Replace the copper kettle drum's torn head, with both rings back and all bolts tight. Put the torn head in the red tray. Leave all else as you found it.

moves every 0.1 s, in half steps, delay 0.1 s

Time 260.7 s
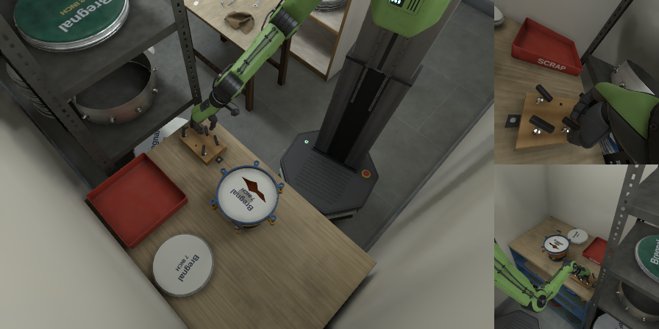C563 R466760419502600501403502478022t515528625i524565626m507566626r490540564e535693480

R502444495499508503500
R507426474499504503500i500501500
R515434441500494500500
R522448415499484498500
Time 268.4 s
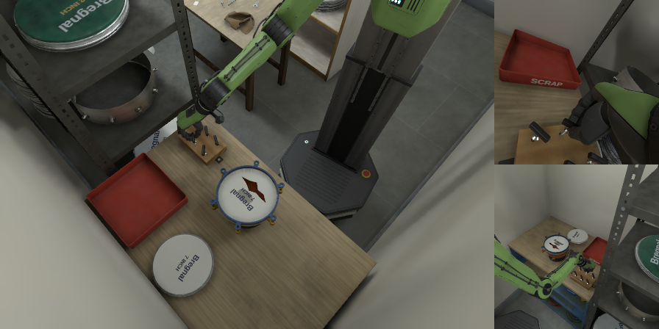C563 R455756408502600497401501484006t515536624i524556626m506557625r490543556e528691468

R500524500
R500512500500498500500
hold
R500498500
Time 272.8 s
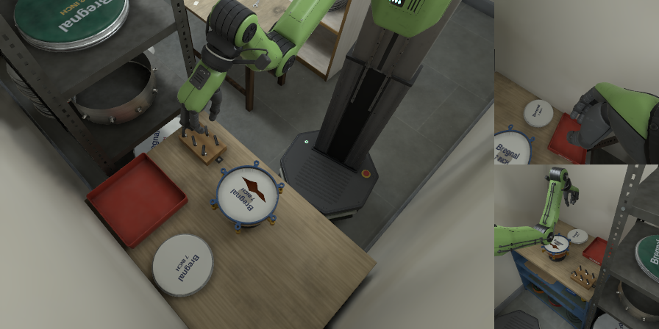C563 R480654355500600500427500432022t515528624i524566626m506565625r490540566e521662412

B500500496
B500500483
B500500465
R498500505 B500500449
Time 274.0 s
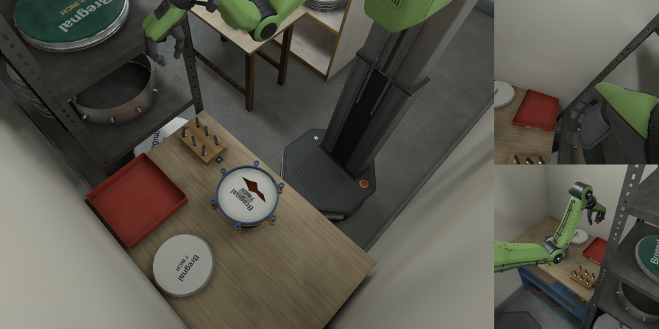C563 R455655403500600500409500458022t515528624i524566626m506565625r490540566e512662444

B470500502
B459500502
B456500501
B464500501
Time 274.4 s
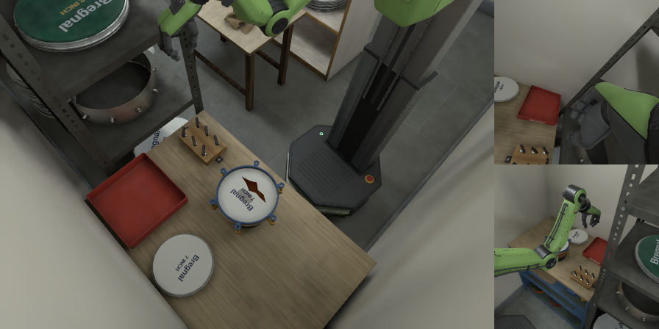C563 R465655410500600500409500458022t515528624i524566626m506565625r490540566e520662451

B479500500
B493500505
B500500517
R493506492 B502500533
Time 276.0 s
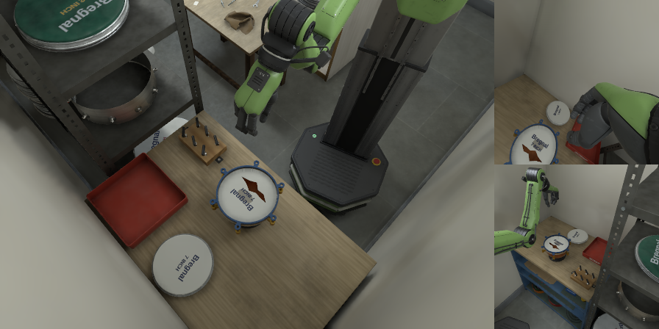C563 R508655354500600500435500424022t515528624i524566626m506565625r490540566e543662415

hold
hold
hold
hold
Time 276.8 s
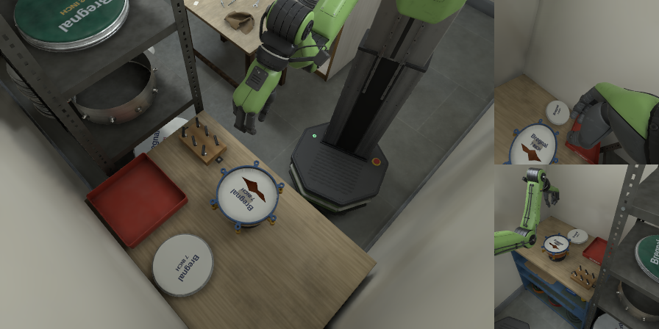C563 R508655355500600500434500425022t515528624i524566626m506565625r490540566e542662415

R500526500e500526500
R500534500e500534500
R500542500e500540500
R500548500e501546502
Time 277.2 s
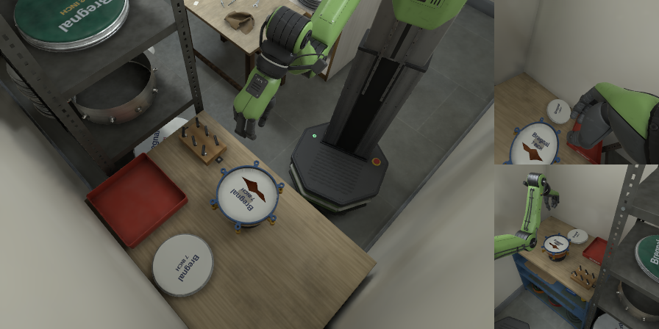C563 R508661355500600500434500425022t515528624i524566626m506565625r490540566e542667416

R500552500e501550504
R500550500e501548504
R500546500e501544502
R500540500e500540500
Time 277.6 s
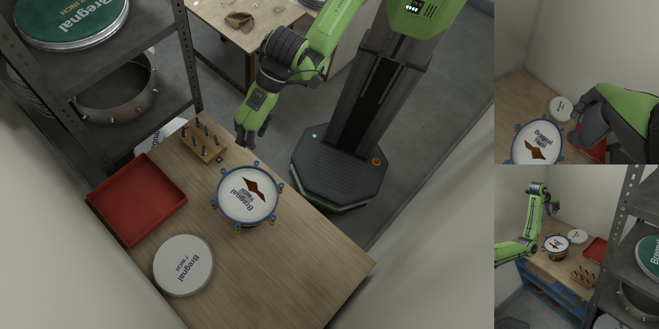C563 R508672354500600500434500425022t515528624i524566626m506565625r490540566e543677416

R500538500e500540500
R500538500e499540498
R500544500e500544500
R500544500e500544500
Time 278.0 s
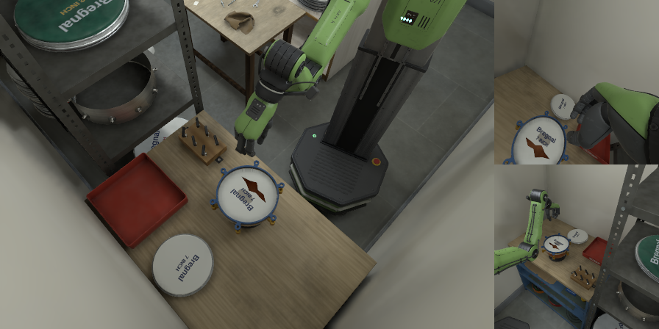C563 R508680354500600500434500425022t515528624i524566626m506565625r490540566e543686416

R500544500e500544500
R501544502e500544500
R501542502e500542500
R500542500e500542500
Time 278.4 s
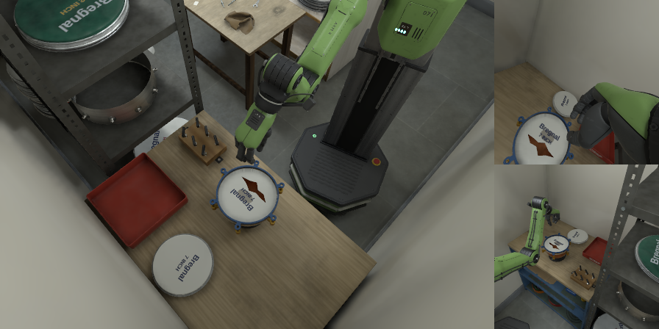C563 R508690355500600500434500425022t515528624i524566626m506565625r490540566e543696416

R500542500e500542500
R500544500e500544500
R500542500e500544500
R500544500e500544500
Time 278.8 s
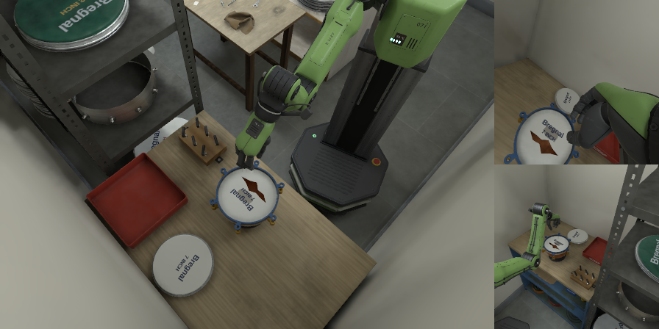C563 R508699355500600500434500425022t515528624i524566626m506565625r490540566e543705416

R500544500e500544500
R502544499e500544500
R500542500e500542500
R500540500e500542500
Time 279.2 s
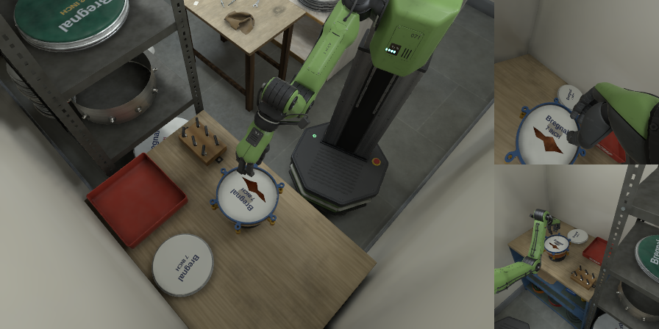C563 R508709354500600500434500425022t515528624i524566626m506565625r490540566e543714416

R500540500e500542500
R500536500e499538498
R500528500e499532496
R500516500e499520496
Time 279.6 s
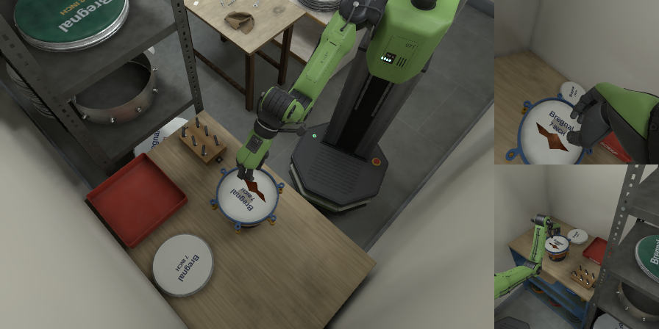C563 R508717355500600500434500425022t515528624i524566626m506565625r490540566e543723416

R500506500
hold
hold
hold
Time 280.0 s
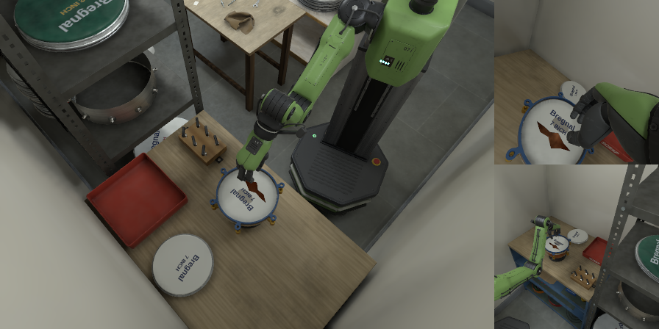C563 R508718355500600500434500425022t515528624i524566626m506565625r490540566e542725415

R477514466
R453526434500498500500
R443538421
R443544421498496501500
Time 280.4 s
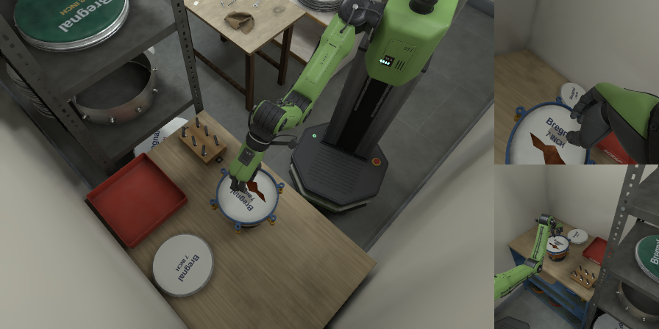C563 R501722346501600501435501424022t515528624i524566626m506565625r490540566e542722414

R447552426
R453556434498496501500
R466556455
R480550475
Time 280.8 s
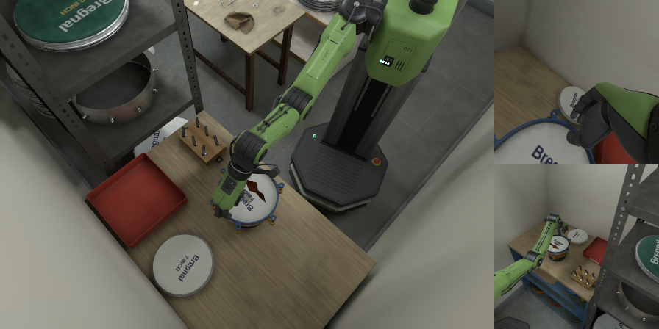C563 R490733331501600501437501423022t515528624i524566626m506565625r490540566e540712409

R492542490
R499532496
R500520500
hold
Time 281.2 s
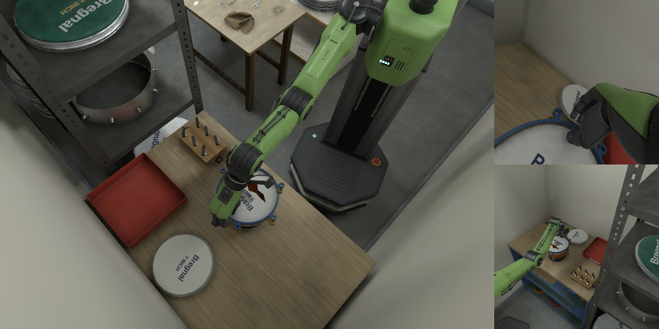C563 R489741329500600500437501422022t515528624i524566626m506565625r490540566e540711409

hold
Rt500504500i500493500m500495500
hold
Rt500505500i500493499m500495500
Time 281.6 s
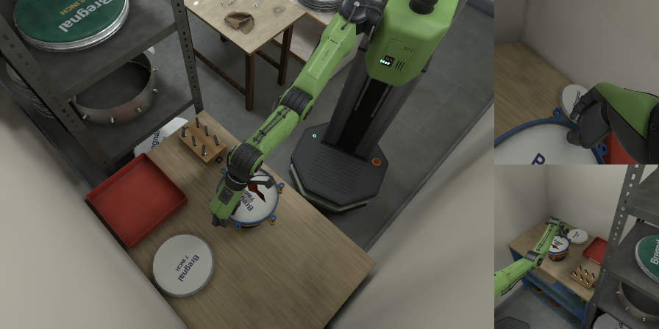C563 R489741329500600500437500422018t515529624i524562626m506563625r490540566e540712409

Rt500504500i500493499m500495500
Rt500504500i500494500m500495500
Rt500505500i500495500m500495500
Rt500505500i500495500m500495500
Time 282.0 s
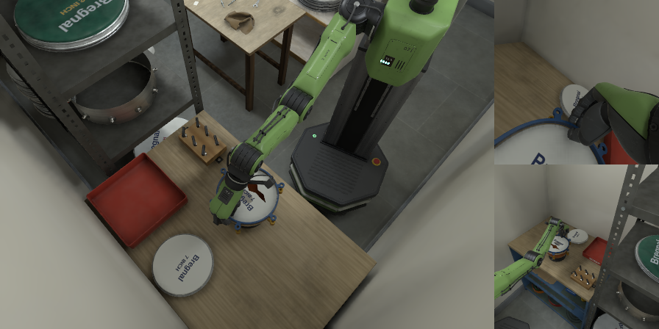C563 R489741329500600500437500422007t515533625i524554626m506556626r490540566e540712409

Rt500506500i500499500m500495500
Rt500506500m500499500
Rt500503499i499497499m500498499
Rt501517493i497489496m500491495r500500499
Rt503530484i495482492m499484490r500500497
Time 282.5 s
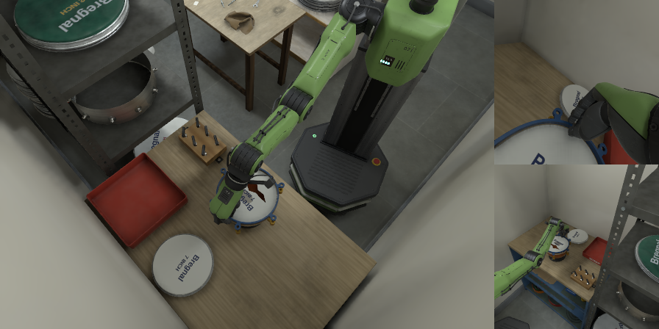C563 R489741329500600500437500422001t515537625i524553626m506554626r490540566e540712409

Rt505539477i494478489m498480487
Rm498481488r500500497
R500496500497500503500r500500497
R503486501494498507500
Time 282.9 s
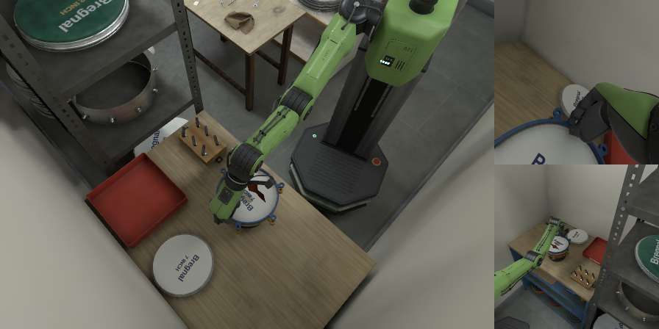C563 R489741329500600500437500422000t515539624i524551626m506552625r490541563e540712409

R503470503489498510500r500500497
R508456504482498515500
R511450507476498517500r500501497
R513448506475498518500
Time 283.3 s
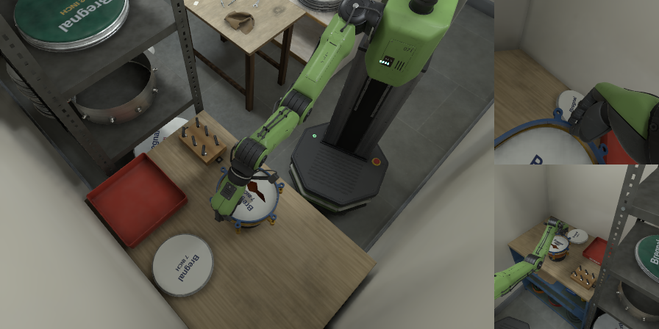C563 R489736329493599491438489422000t515539624i523551626m506552625r490541559e541718411

R514446510475496520500
R517446513473496520500r500501499
R521446518470496522500
R525446521470496522500
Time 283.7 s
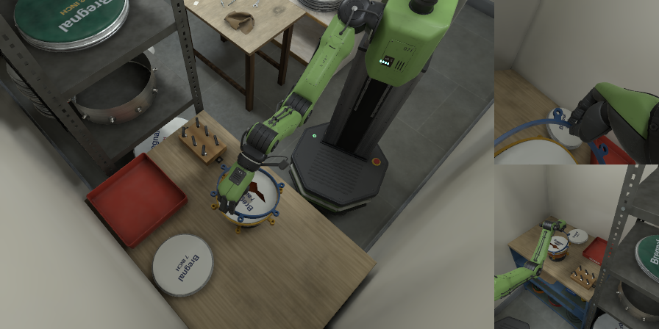C563 R492724331479594472444465425000t515539624i523551626m506552625r490542557e544728417

R526450525470496522500
R527452528470496522500
R531458531470496522500
R532460535469496520500
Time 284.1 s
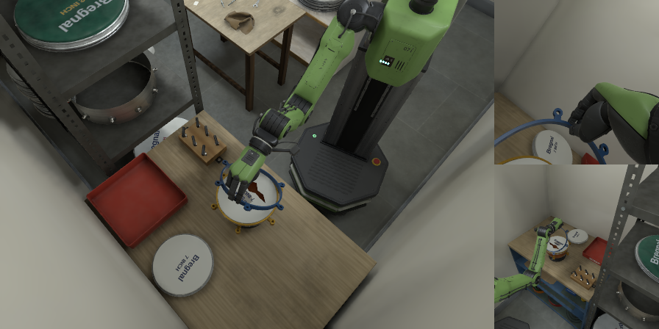C563 R497713335466580451454441434000t515539624i523551626m506552625r490542556e546738424

R533464539469494520500
R536466540471494519500
R535472543473494519500
R532476541472494517500
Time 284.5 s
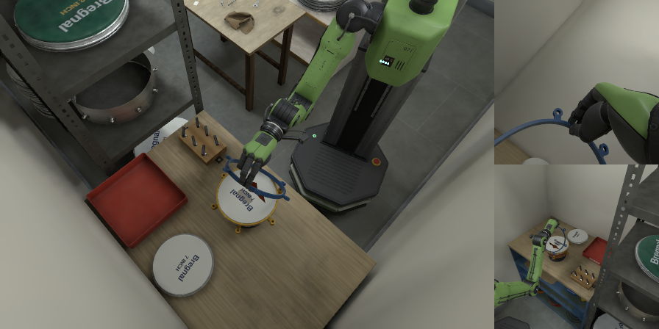C563 R503705343457561434466421449000t515539624i523551626m506552625r490542556e549748434

R532480541474492516500
R532482541475492513500
R524476532481494511500
R509464512
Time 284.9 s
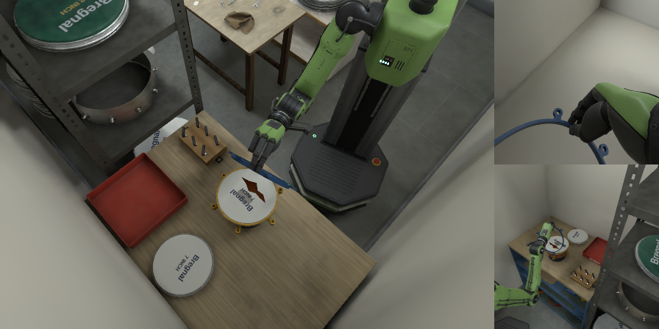C563 R510699351454542421479409464000t515539624i523551626m506552625r490542556e551754447

R499454496498502501500
R497450491500504500500
R494462489
R490480484m498483490r500501499
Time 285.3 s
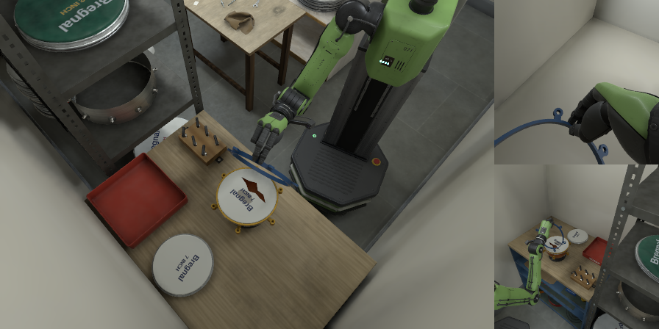C563 R511692352454537420481407468000t515539624i523551626m506551625r490542556e549752444

R490494484
hold
R499500498
hold
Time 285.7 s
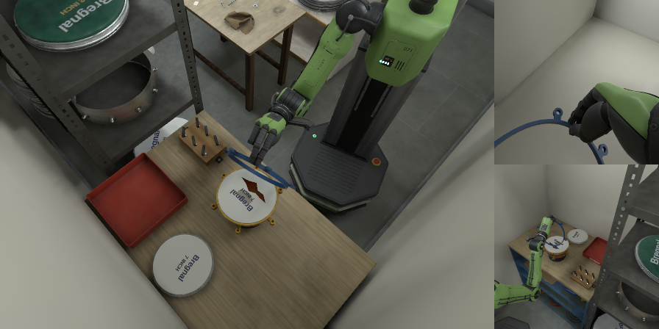C563 R508688349453537420481407468000t515539624i523551625m507551625r490543556e548750440

R501498502502500499500
hold
hold
hold
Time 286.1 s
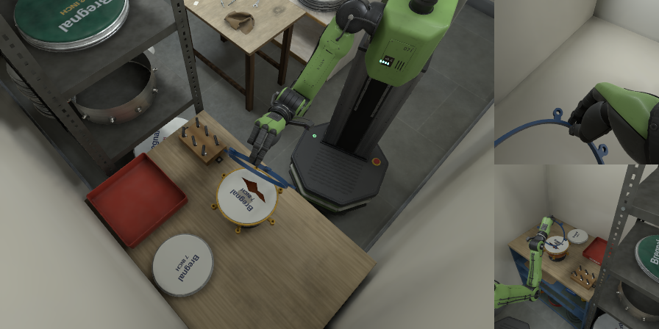C563 R508688349453538420481407468000t515539624i523551625m507551625r490543556e548750440

hold
hold
R504498501
hold
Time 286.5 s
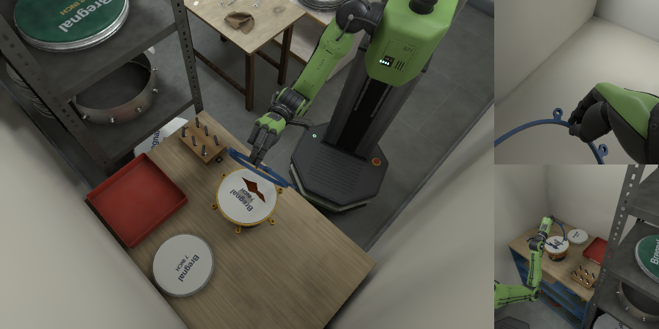C563 R508688349453538420481407468000t515539624i523551625m507551625r490543556e548750440

hold
hold
B500500504
B500500516
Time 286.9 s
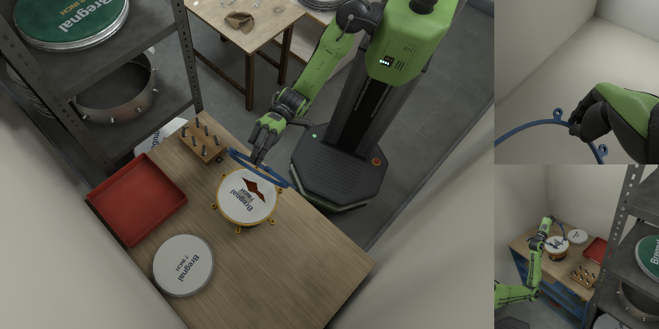C563 R509688349453538420481407468000t515539624i523551625m507551625r490543556e548750440

B500500534
R503498497t506539477i495481490 B500500550
R505498496 B500500562
B500500567
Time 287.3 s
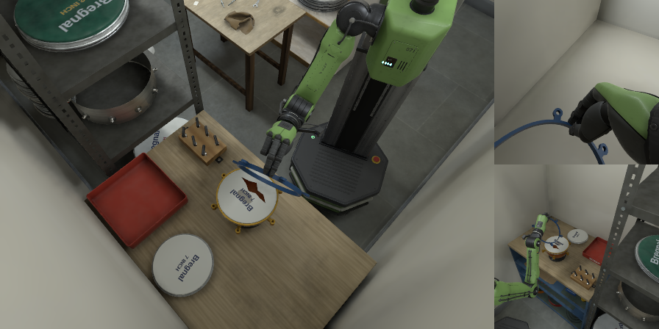C563 R520688339460538417484407466000t515539624i523551625m507551625r490543556e552750432

B500500566
B500500559
B500500549
B500500534
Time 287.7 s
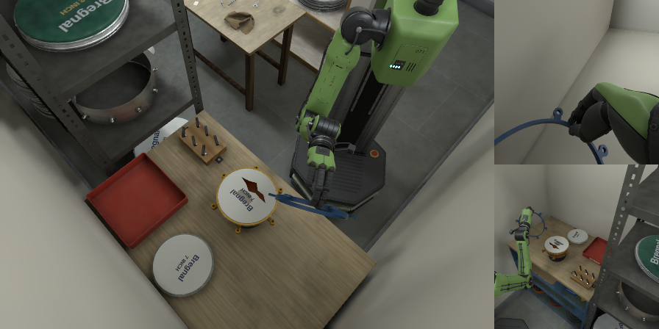C563 R547688319476538410490407464000t515539624i523551625m507551625r490543556e560750417

B500500516
R497500503
hold
hold
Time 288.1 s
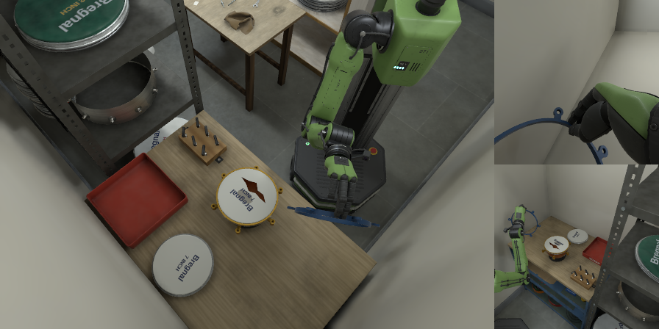C563 R557688314482538409493407463000t515538624i523551625m507551625r490543556e563750413

hold
hold
hold
R509542512500496500500
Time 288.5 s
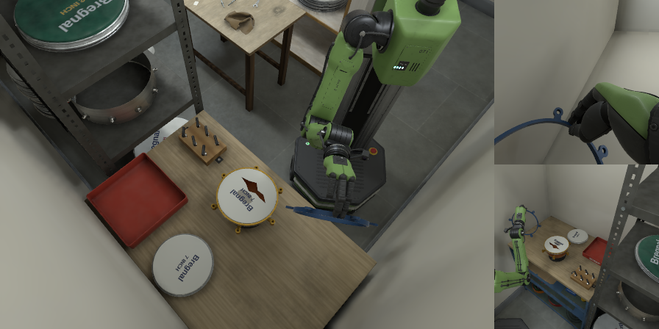C563 R556688314482538409493407463000t515538624i523551625m507551625r490543556e563750413

R517586524500494500500
R523606534500492500500
R524600542500492500500
R526602548500492500500
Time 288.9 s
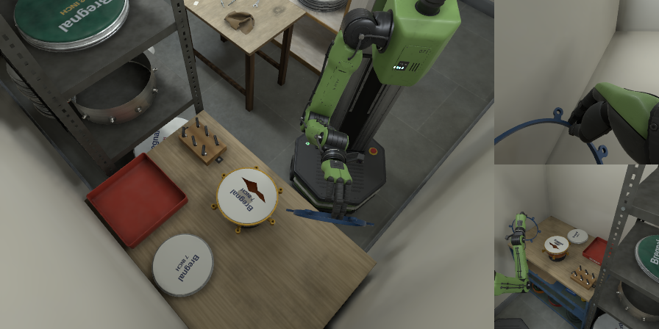C563 R559702319485537408494407463000t515538624i523551625m507551625r490543556e565757426

R524594549500492500500
R514576533
R504558511502498499500
R497538486506502498500
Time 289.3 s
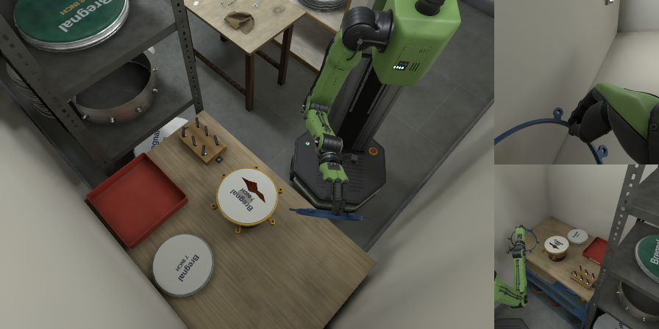C563 R564722327490537408496407463000t515538624i523551625m507551625r490543556e569763444

R495526468512504498500
R492516456518506498500
R490518448525508497500
R489520447526506497500
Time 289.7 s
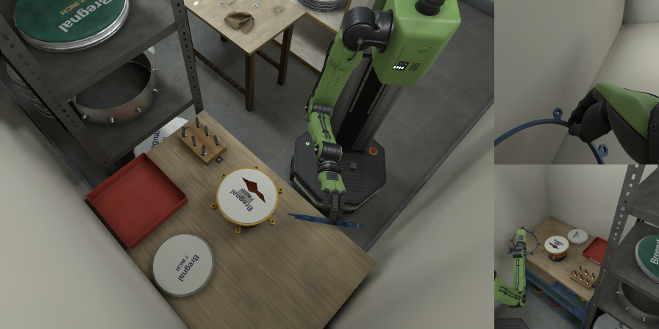C563 R563729321489544411494410456000t515539624i523551625m507551625r490543556e571763440

R490524448528506496500
R488528451530506495500
R487528452530504495500
R487534452532504495500
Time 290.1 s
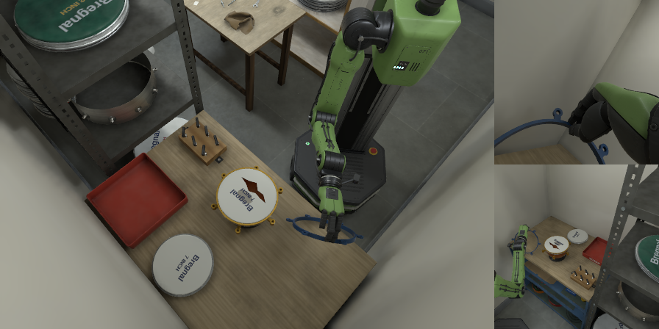C563 R560735311486562423489421439000t515539624i523551625m507551625r490543556e573759427

R486538450536504493500
R485544452538504493500
R486546456536504493500
R486548461535504491500i495481491m498482489
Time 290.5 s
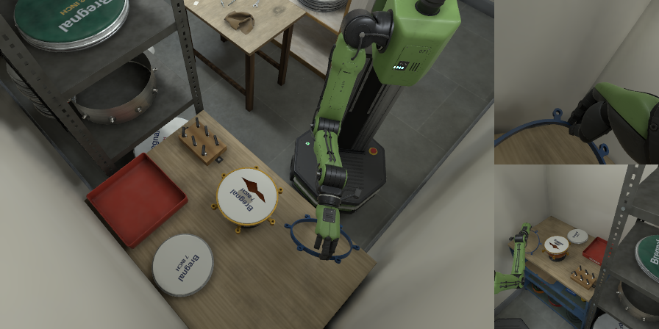C563 R557744301487580441483440422000t515539624i523551625m507551625r490543556e573753414

R487550464535504491500
R486548469535504491500
R488546474533504492500i495482491m499483490
R490544478531504493500
